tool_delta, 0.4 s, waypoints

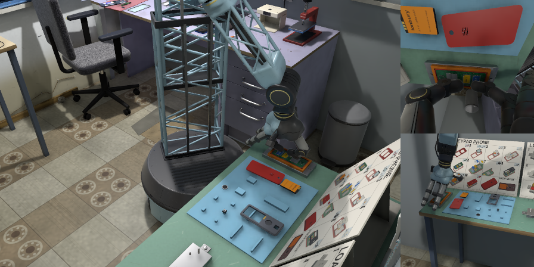R 278 761 891, 19 97 17, -77 4 64, 14, tips 0 -20 158, 30 123 159, 0 17 160, -30 118 162. Camera 798, 0 61 79, 100 0 0

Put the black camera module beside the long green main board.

R499499492500500500501t500500500i500502498m500500500r500504496
